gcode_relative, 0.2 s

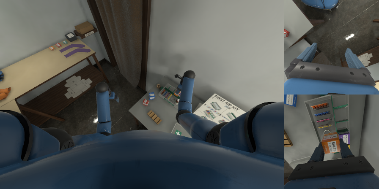R 532 -362 166, 0 0 -100, 72 -69 0, 49. L 435 246 196, 4 1 -100, 0 100 1, 94. Base. Camera 95 -2 938, 47 -1 -88, -3 -100 0

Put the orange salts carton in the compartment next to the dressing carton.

T1 G91 G1 X36.8 Y-15.1 Z-5.3 A0.0 B0.0 C0.0 S46.2
